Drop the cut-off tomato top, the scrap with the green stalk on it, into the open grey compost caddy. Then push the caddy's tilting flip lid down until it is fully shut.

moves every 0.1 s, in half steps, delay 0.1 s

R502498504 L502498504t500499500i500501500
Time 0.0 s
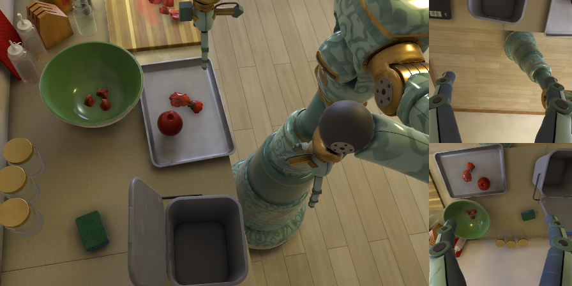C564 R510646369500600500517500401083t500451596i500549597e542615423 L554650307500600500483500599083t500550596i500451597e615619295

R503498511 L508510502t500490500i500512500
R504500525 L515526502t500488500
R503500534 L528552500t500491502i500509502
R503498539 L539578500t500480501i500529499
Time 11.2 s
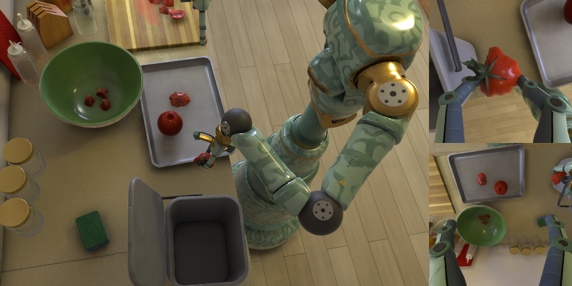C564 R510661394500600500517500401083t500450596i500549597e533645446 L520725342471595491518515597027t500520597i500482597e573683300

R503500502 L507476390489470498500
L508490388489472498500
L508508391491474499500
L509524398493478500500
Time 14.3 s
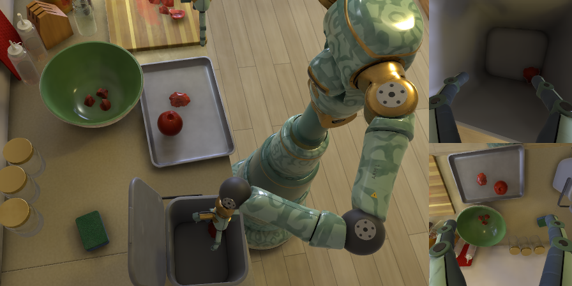C564 R510661394500600500517500401083t500450596i500549597e533645446 L522732300479594471486526596062t500537597i500464597e590680291

L466458534476508493500i500511500
L456446544468512491500i500511500
L445432554460514488500t500496500i500512500
L439426559454514487500t500497500i500512500
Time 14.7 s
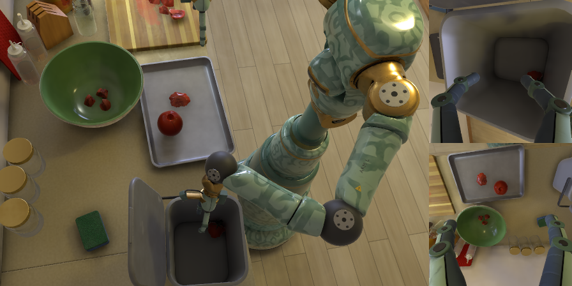C564 R510661394500600500517500401083t500450596i500549597e533645446 L514722307482588456495544590039t500525597i500476597e580679295

L437422563453516486500t500494500i500506500e402458572
L437422563454516487500t500494500i500506500e408438581
L437424560453516489500t500494500e416428592
L433430558452516488500t500494500e428430606
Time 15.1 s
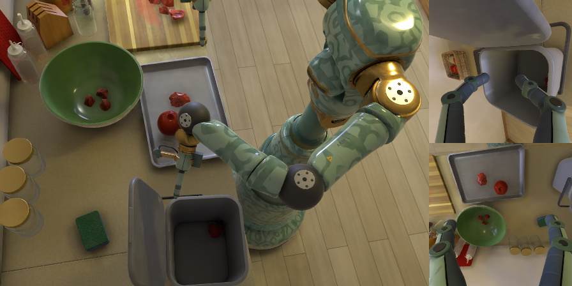C564 R509661394500600500517500401083t500450596i500549597e533646446 L500706319483570430510572569023t500519597i500485597e560671309

L421438551453516486500t500494498i500508497e435452622
L416452541456516488500t500497500i500500499
L424480518468512491500i500499500
L439506494480506495500
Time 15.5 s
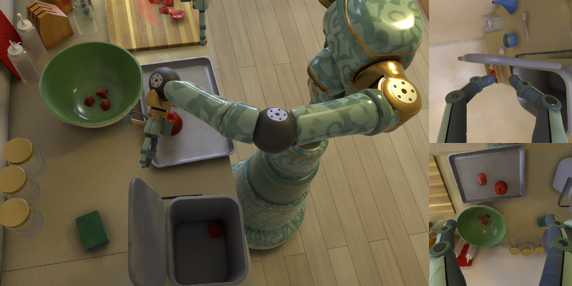C564 R509661394500600500517500401083t500450596i500549597e533645446 L482694328479545413524589540013t500514596i500489596e547661333

L448518478486504496500
L469520463490504497500
L489520447
L508516440
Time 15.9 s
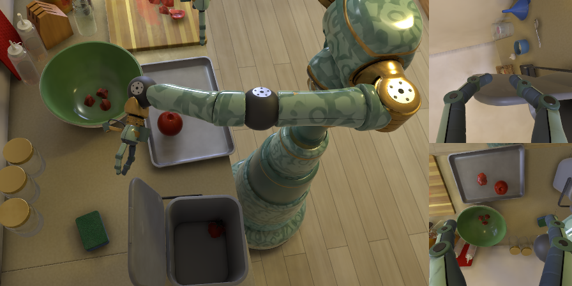C564 R509661395500600500517500401083t500450596i500549597e533645446 L472698323478537410528591531016t500514597i500487597e543670349

L524510444503498502500
L544496465511496504500
L559486486519492504500
L566480499527490505500
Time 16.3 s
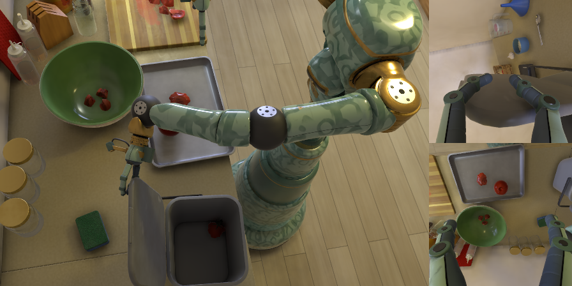C564 R509661394500600500517500401083t500450596i500549597e533645446 L477699314479542411526590536016t500514597i500487597e545667338

L564482505534488506500
L569488508541484506500
L573494506547482507500
L575500503553480508500
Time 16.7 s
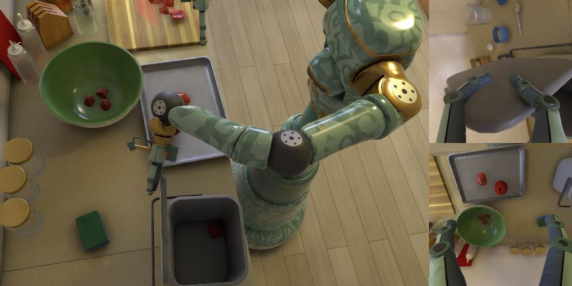C564 R510661394500600500517500401083t500450596i500549597e533645446 L491697315485563424518578561016t500514597i500487597e552660321

L575506498555478509500
L576514494555478509500
L576524489553480508500
L580538478547482507500
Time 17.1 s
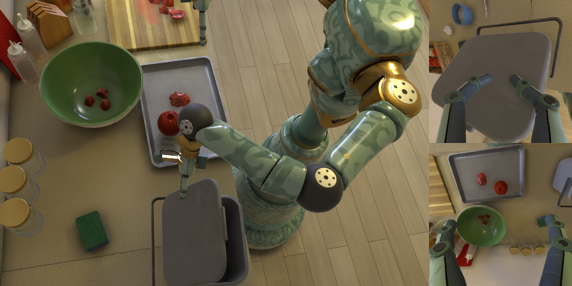C564 R510661394500600500517500401083t500450596i500549597e533645446 L506700314490587453501548588016t500514597i500487597e564660305

L585552466539484505500
L582566463528490503500
L572574464517494503500
L557568471508496502500
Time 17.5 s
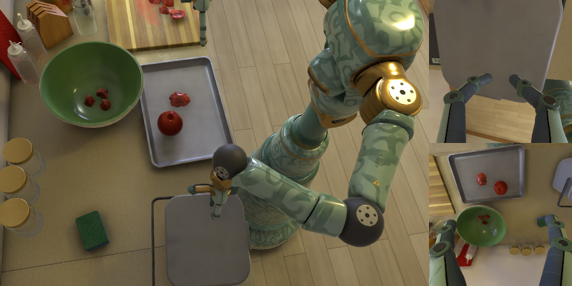C564 R510661394500600500517500401083t500450596i500549597e533645446 L523712307490597476491523597016t500514597i500487597e583666292

L542558480
L529544487
L521532492500500500500
L512518495
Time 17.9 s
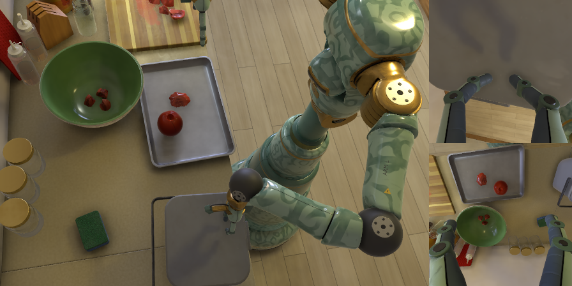C564 R510661394500600500517500401083t500450596i500549597e533645446 L531724303490597478490521597016t500514597i500487597e593670289

hold
L502498504500500500500
L502496504
hold
L502502501
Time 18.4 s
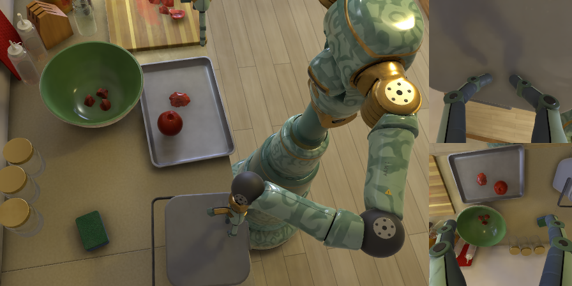C564 R510661394500600500517500401083t500450596i500549597e533645446 L532725302490597478490521597016t500514597i500487597e594671288

L501508503
L502510504
L502510504
L503512502
